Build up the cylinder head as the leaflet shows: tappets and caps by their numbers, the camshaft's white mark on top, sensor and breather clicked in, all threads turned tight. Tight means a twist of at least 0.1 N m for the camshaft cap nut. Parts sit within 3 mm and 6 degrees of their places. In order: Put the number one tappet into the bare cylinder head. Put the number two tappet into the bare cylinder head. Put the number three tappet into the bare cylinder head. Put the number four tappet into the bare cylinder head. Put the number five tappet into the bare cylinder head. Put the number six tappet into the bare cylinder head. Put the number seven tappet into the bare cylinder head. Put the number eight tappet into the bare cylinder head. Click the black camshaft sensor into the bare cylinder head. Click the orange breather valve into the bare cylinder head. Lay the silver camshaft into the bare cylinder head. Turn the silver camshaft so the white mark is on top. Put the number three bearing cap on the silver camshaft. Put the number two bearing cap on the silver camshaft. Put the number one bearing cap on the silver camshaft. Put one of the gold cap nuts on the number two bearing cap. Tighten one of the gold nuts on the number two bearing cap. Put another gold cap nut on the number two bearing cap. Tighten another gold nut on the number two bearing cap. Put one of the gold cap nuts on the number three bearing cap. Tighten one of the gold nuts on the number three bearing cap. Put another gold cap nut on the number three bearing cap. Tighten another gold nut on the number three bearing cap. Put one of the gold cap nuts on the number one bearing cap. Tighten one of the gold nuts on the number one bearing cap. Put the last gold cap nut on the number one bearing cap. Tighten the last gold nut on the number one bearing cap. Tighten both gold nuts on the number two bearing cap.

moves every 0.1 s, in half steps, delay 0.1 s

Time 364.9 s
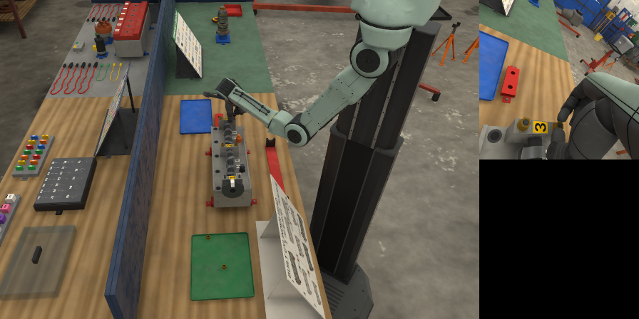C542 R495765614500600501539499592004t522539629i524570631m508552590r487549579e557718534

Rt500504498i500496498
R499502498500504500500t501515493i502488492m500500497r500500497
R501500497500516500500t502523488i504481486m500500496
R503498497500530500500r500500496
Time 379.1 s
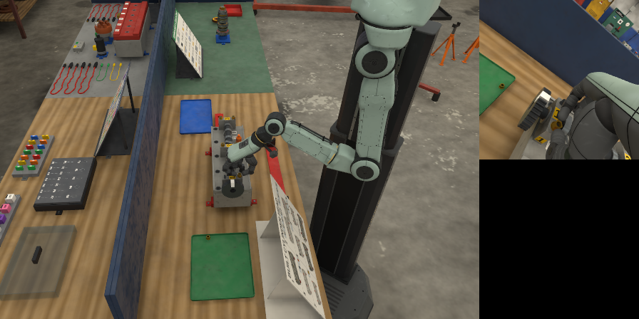C542 R501764522500600500400500496008t522537628i524575631m508553581r487550572e610728502

R479500501m500499506r500500504
R486500469m500499505r500500503
R500500444m500500502
R525500454t504501500m500500501
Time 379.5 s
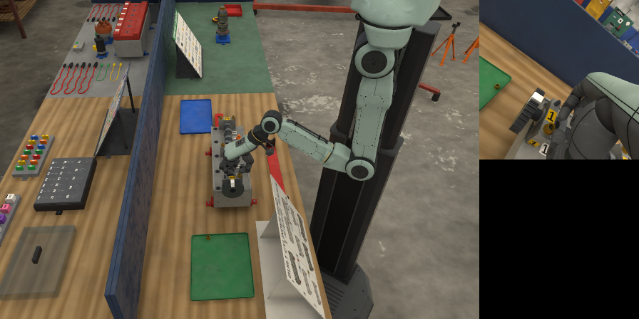C542 R498764523500600500400500496008t519537629i524575631m508552588r487549579e607729503

R540502476t510503499m500500501
R527502520t506503499
R503500552t501501500
R477500552
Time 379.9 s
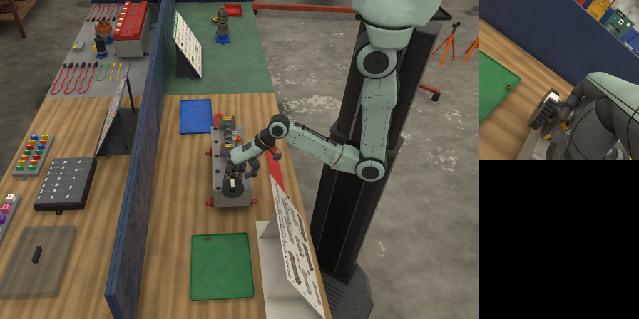C542 R504764518500600499400500495007t523538629i524576631m508552589r487548579e614728501

R464502522i500496498
R474500476i500498499
R497498441i500499500
R524500450t502500500
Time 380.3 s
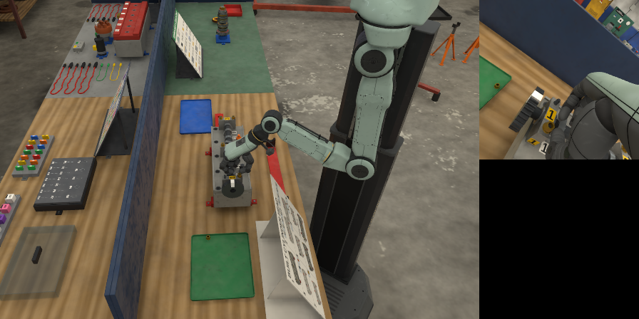C542 R498764523500600500400500496007t520538629i524575630m508552590r487548579e607729503

R538502477t509503499
R526502524t504502499
R504500556t501501500
R477500552
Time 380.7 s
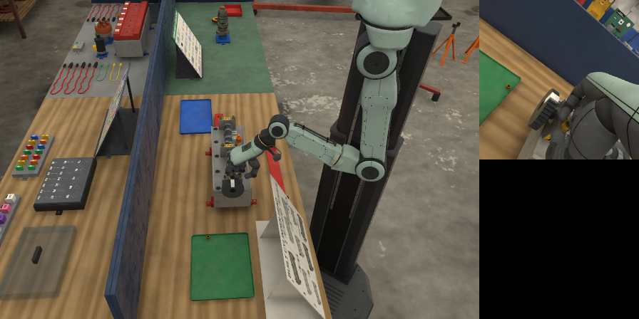C542 R504764518500600499400500495007t523538629i524575631m508552590r487548579e614728501

R463502521t499500500
R473500474
R498498443
R525500452
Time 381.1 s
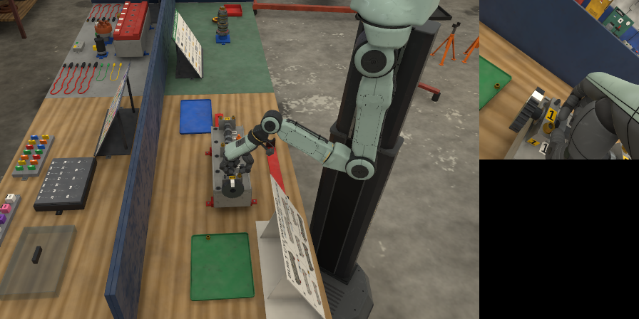C542 R498764523500600500400500496008t520537629i524575631m508552590r487548579e607729503

R539500479t509504499
R526502524
R504500556t501501500
R477502552t499500500
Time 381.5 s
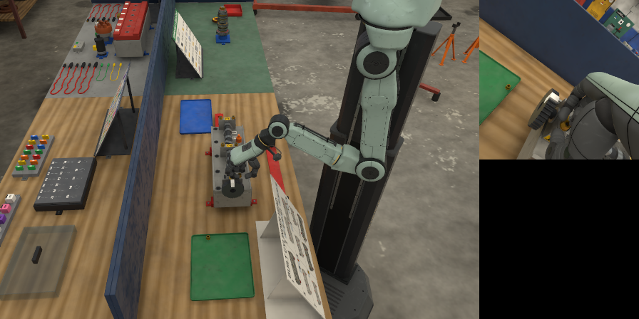C542 R504764518500600499400500495007t523538629i524575631m508552590r487548579e614728501

R464502522
R474500476i500499499
R496498444
R524500450
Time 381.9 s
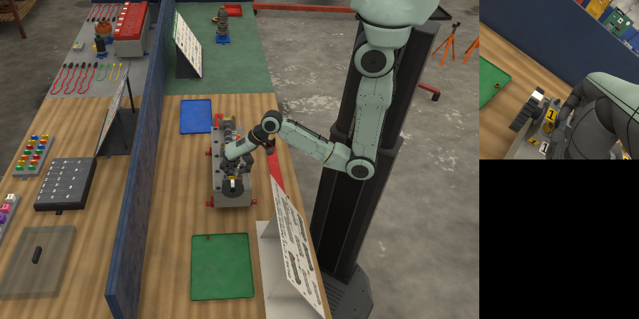C542 R498764523500600500400500496007t520537629i524575631m508552590r487548579e607729503

R538500477t509503498
R526502524
R504502556t501501499
R477502552t499500500
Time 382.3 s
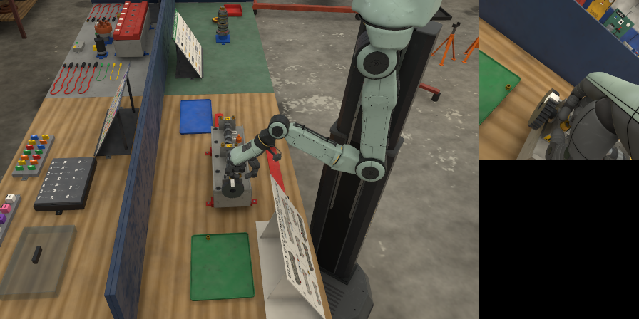C542 R504764518500600499400500495007t523538628i524575630m508552590r487548579e614728501

R463502527
R472498506i500499500
R490498497
hold
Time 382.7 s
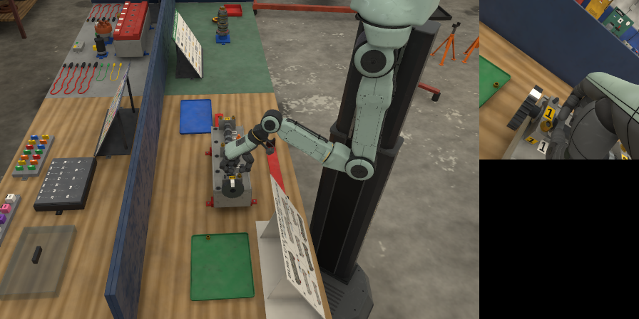C542 R498764525500600500400500496007t522538628i524575630m508552590r487548579e606729503

hold
R502500471
R505500447
R523500455
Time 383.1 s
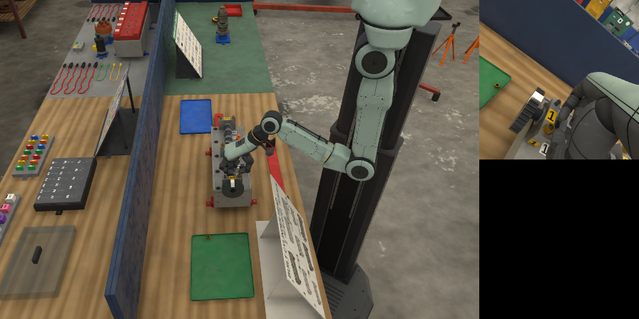C542 R498764523500600500400500496008t519537629i524575631m508552590r487548579e607729503

R538502475t509502499
R526502518t505502499
R503500554t501501500
R477500552
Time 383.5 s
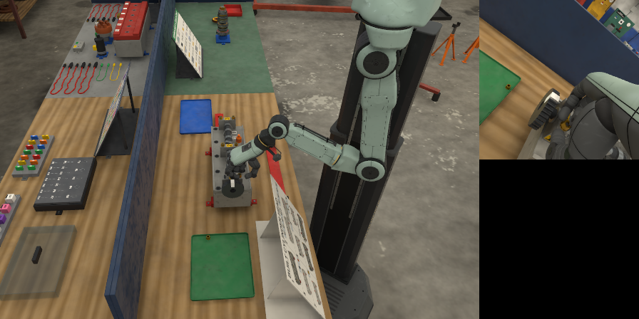C542 R504764518500600500400500495007t523538628i524576631m508552590r487548579e614728501

R464502522
R474500476
R495498442
R524500450
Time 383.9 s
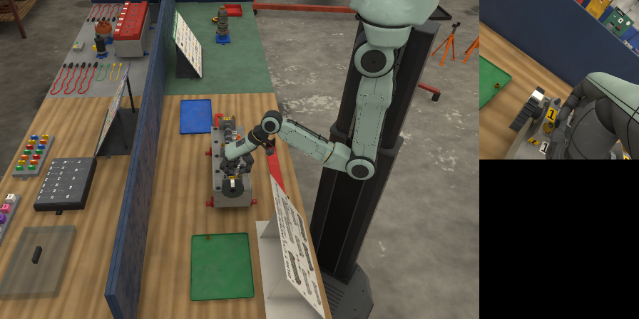C542 R498765523500600500400500496007t520537629i524575631m508552590r487548579e607729503

R540502476
R526502522t504502499
R503500554t501500500
R477502552
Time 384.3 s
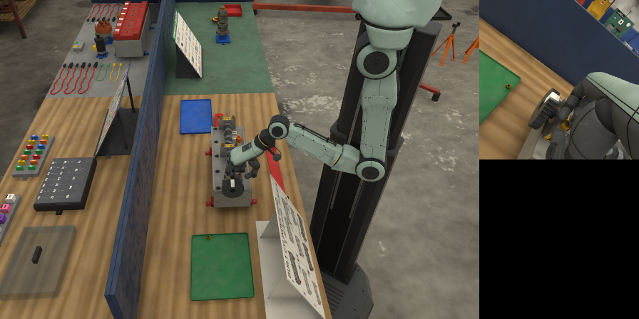C542 R504764518500600499400500495007t522538629i524575631m508552590r487548579e614728501

R464502522
R474498476
R498498443
R524500450t502501500
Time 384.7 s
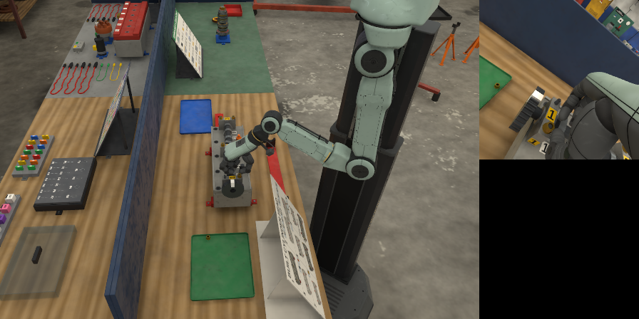C542 R498765523500600500400500496008t520537629i524575631m508552590r487548579e607729503

R539502474t509503499
R526502522
R504502556t501501499
R477502552t499500500
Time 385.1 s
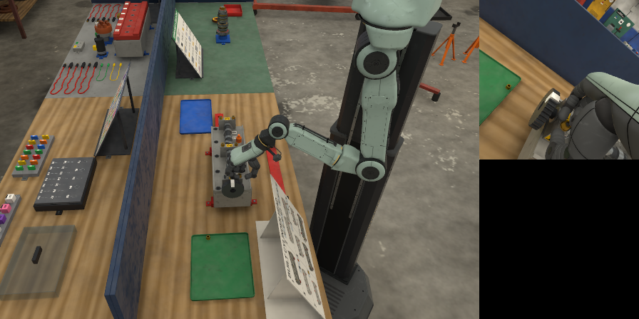C542 R504765518500600499400500495007t523538629i524575631m508552590r487548579e614728501

R464502522
R473498478
R496498444
R524500450
